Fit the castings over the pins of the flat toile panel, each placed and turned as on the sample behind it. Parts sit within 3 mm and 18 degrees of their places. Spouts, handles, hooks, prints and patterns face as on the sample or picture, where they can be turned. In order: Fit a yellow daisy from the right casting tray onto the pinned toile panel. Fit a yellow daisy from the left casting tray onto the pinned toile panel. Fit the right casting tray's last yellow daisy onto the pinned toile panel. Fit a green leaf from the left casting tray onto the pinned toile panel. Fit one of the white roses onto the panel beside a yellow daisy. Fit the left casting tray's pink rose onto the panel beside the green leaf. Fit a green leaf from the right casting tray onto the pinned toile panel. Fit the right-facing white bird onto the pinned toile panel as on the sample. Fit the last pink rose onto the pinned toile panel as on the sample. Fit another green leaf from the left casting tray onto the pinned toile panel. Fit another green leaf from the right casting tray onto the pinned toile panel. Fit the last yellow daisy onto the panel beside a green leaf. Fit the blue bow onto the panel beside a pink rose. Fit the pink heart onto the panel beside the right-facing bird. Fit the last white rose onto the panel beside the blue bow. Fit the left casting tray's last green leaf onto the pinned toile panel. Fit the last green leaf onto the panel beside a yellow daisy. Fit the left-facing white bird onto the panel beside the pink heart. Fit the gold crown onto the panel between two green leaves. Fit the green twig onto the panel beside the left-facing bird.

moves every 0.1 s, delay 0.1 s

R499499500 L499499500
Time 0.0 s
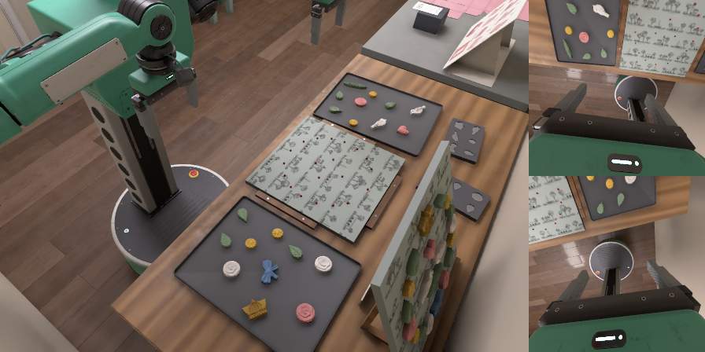C551 R454630395499600500440500420110e388588330 L543628481500600500440500420110e528587571

B503504501
B509513503
R500500501 B518525506
B526536508
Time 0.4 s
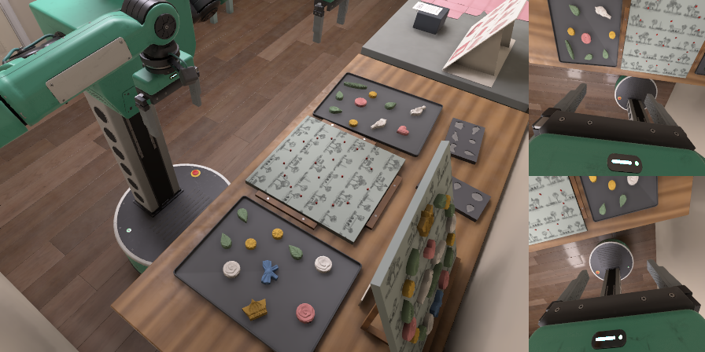C551 R457629395500600500440500420110e392588331 L546628482500600500440500420110e530587572

B531544510
L502501503 B533548511
B532546510
B528540509
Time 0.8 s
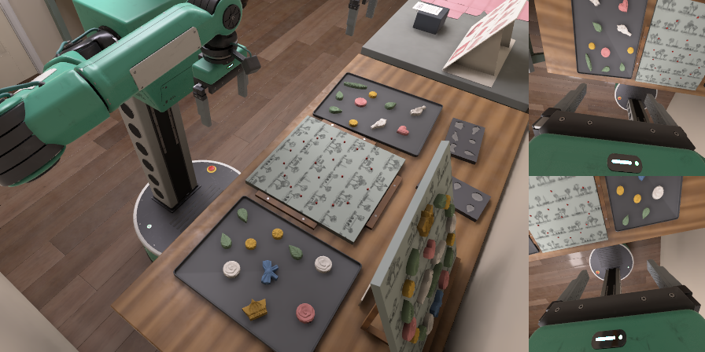C551 R484630405499600500443499418110e417588338 L570629495499600500443499418110e548587583

B522530507
B514519505
hold
hold
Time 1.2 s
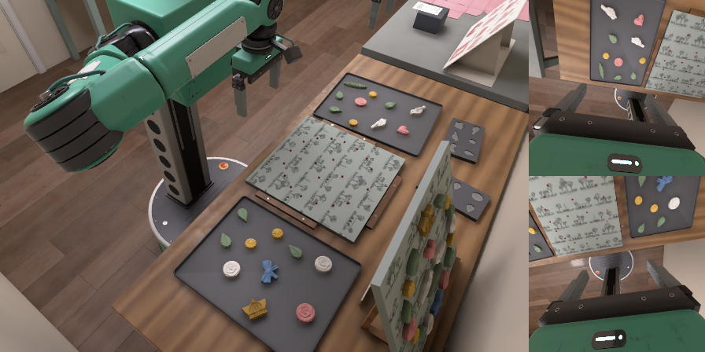C551 R499630411499600500444499417110e435588343 L584629502499600500444499417110e562587591

hold
hold
hold
hold
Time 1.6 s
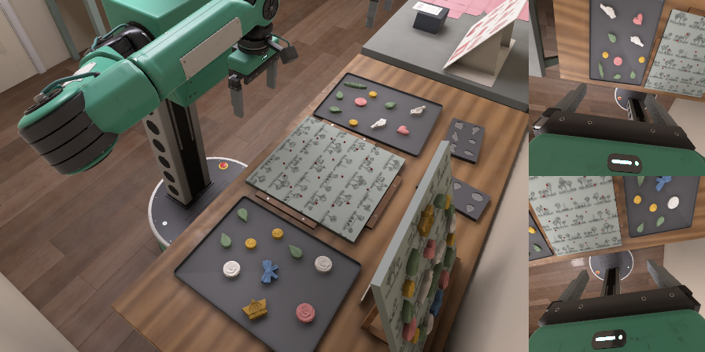C551 R497630411500600500444500417110e436588343 L582628502500600500444500417110e562587591

hold
hold
hold
hold
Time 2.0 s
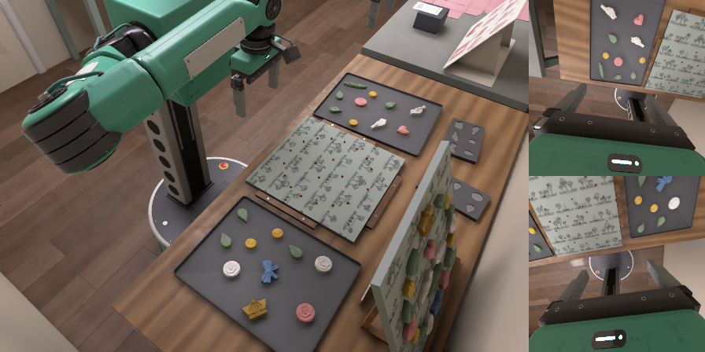C551 R498630411499600500444499417110e436588343 L582628502499600500444499417110e562587591

R499504494500500500460 L499505500500500500460
R498511487500500499460 L499513499500499500460
R496520476500500499460 L499524498500499500460
R495528467500500500462 L499534497500499500473
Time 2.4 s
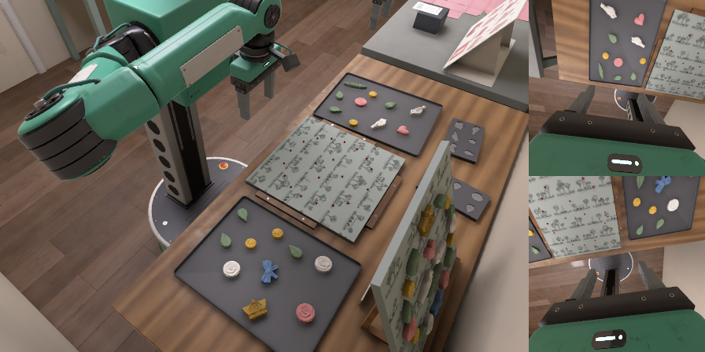C551 R498633407500600500444500417070e434590342 L583632502499600500445499417071e563588591

R494536462 L500541497500498500500e505511499
R494540460e470528490 L500544498e505510498
R494542461e471526492 L500544498500498500500e506511497
R495543463e474525494 L499544498
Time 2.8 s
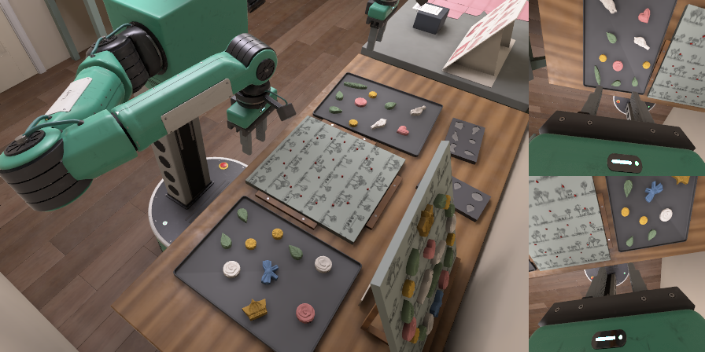C551 R496649391500600500444500417040e423602337 L583650500499600500447500415053e564593591

R495544465 L500544498500498499500e509519496
R495545466499499500500 L500545499500498499500e509522496
R496547468 L500545499499498500500e508518494
R496547469 L500544498499498500500
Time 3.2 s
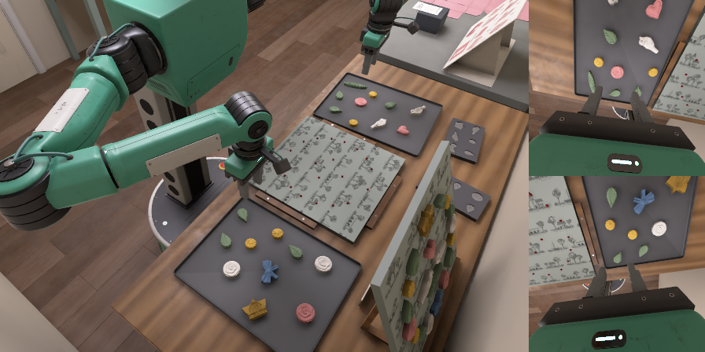C551 R495669376499600500445500416040e412612335 L583670500500600500449500414053e568600590

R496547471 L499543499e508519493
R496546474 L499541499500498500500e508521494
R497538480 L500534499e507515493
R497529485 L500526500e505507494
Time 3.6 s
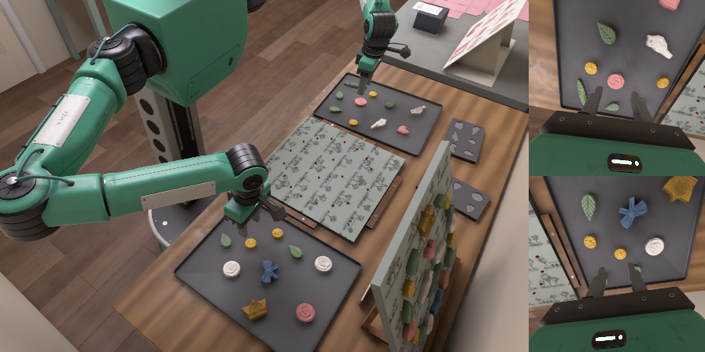C551 R494689364499600500445500416040e406621335 L583689499499600500452500412053e571608588

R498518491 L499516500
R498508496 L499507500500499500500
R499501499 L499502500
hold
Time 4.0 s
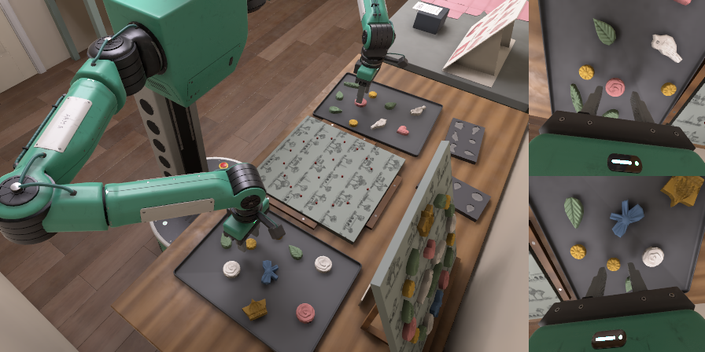C551 R493696360500600500445500416040e405623335 L583695499499600500453500412053e572610586

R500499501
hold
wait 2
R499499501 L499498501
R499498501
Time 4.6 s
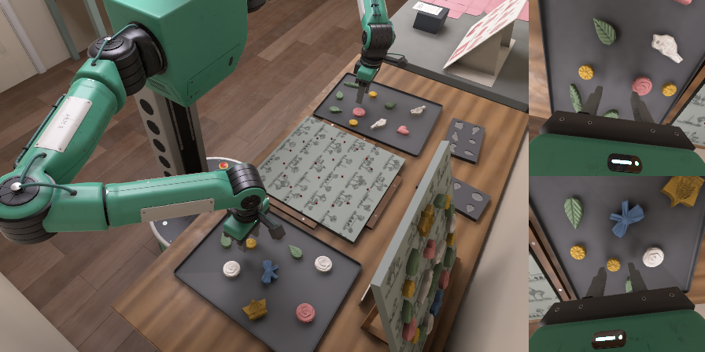C551 R493696360500600500445500416040e405623335 L583695499499600500453500412053e572610586

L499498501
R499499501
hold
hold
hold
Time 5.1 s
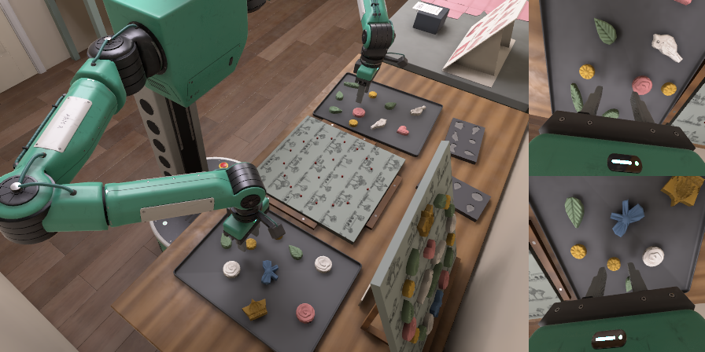C551 R493696360500600500445500416040e405623335 L583695499499600500453500412053e572610586

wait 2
R501504502 L499497501
R502510504 L501494503
R502512504500499500500 L514494513500499499500
R500511502 L527496523500497499487
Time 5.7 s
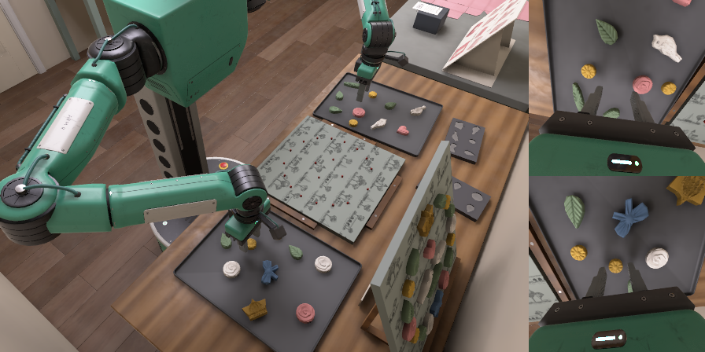C551 R494699361500600500445500416040e406624335 L584693500499600500453500412053e572610587

R499508501 L529502526500497500500
R499505501 L523507521500498500500
L512506512
hold
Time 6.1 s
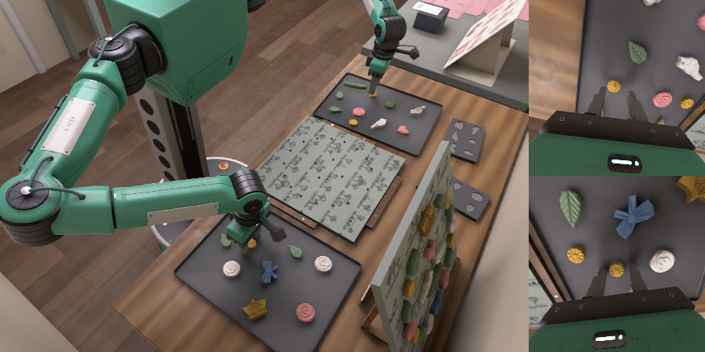C551 R494702362500600500446500416040e407626335 L595695509500600500456500410040e568613593

hold
R499500500500500500460 L499499500
hold
hold
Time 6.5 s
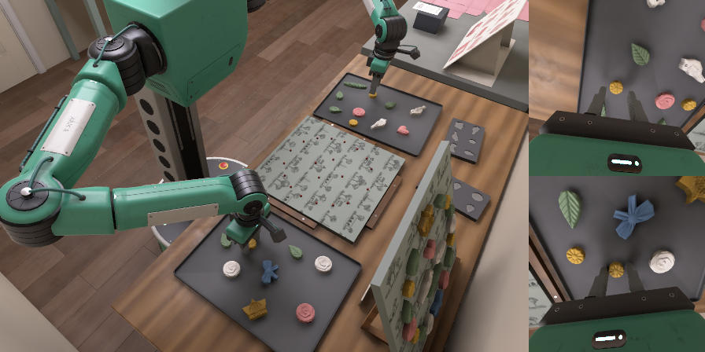C551 R494702362500600500446500416027e407626335 L596695510500600500456500410040e568613594

hold
R499499500
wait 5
R499492501 L500505501
R500485502 L500510501
R504481507 L500512501500501500500
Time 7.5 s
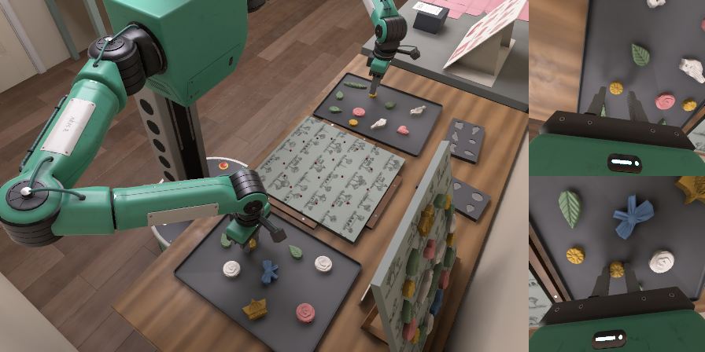C551 R494701362500600500446500416027e407625335 L596696510500600500456500410040e568614594

R508481515500498500500e514492499 L500511501e503507496
R516483529500496500500e526493498 L500509500
R524487541500495500500e541496499 L499507501500500500460
R529492548500494500500e550498501
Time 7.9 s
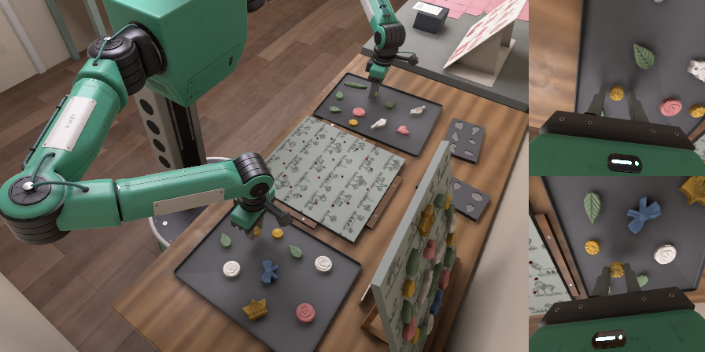C551 R498694368500600500448500414027e412623334 L596701510500600500455500411040e569616593

R530496552500493500500e556499504
R530502552500494499500e557502508
R529507549501494499500e556504511
R524508541501495500500
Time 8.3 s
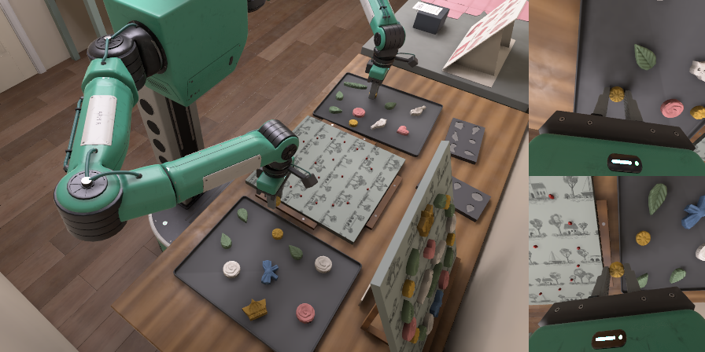C551 R510692390500600499456499410027e436622336 L596702510500600500455500411027e569616593

R518505532500496500500
R510502520500497499500
R504500510
hold
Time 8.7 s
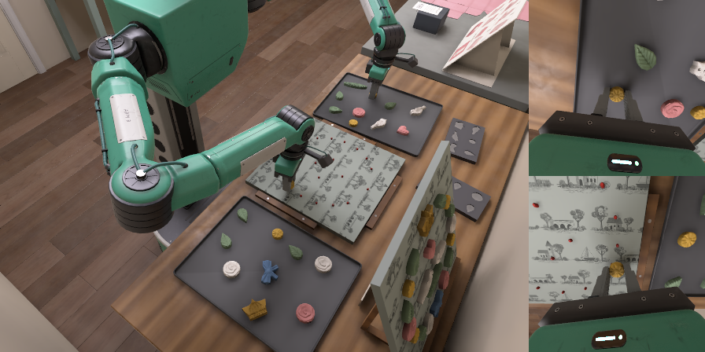C551 R519695404500600500462499407027e452624341 L596702510500600500455500411027e569616593

hold
hold
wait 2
R498500499
hold
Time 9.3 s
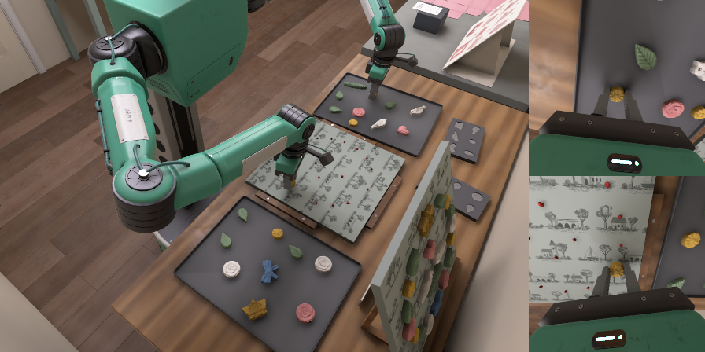C551 R519695405500600500462500407027e452624341 L596702510500600500455500411027e569616593

hold
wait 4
R500503501500499500500
R501506503500498500500
R500507502
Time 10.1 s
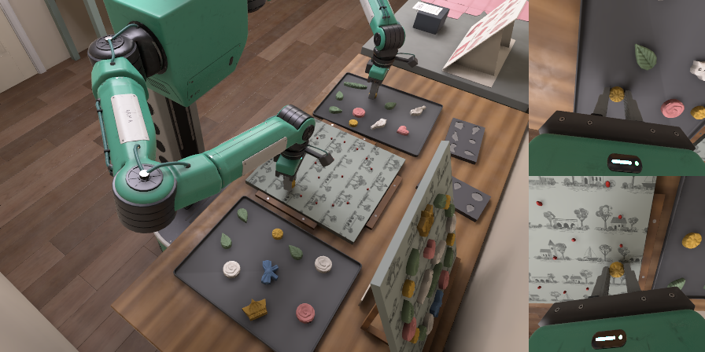C551 R519696405500600500463500407027e452624341 L596702510500600500455500411027e569616593

R500506500
R499505500
R499504500
R499503500
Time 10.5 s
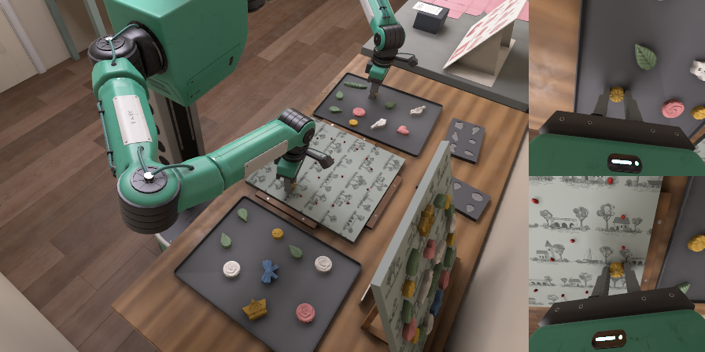C551 R520699405500600500464500407027e453626342 L596702510500600500455500411027e569616593

R499503500
hold
hold
R499499500
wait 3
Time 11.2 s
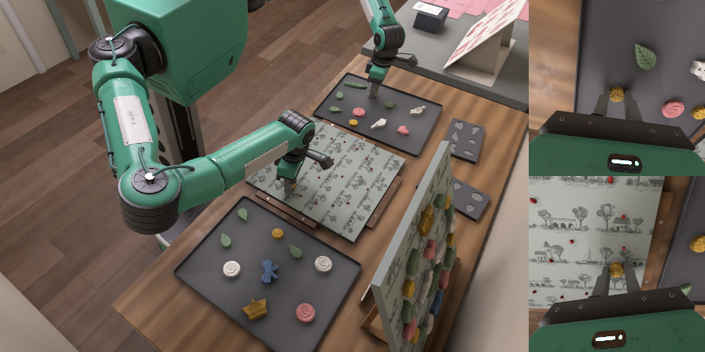C551 R520699405500600500464500407027e453627342 L596702510500600500455500411027e569616593

R499499500500500500510
hold
hold
hold
R498498500 L499496500
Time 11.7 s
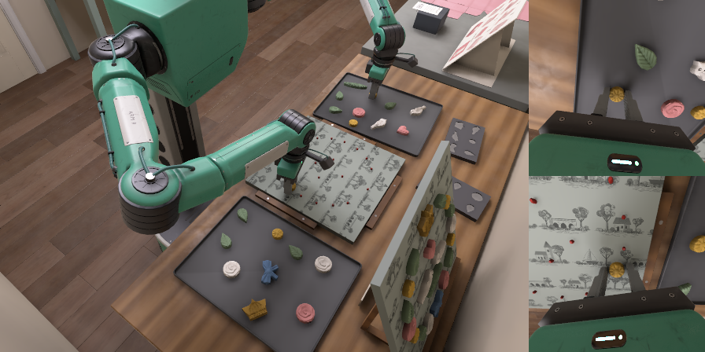C551 R520699405500600500464500407037e454627342 L596702510500600500455500411027e569616593

R498493500 L499489500
R498487499 L497483497500499500500
R497485495 L493480492
R496485489500500500503 L486480484500498500500
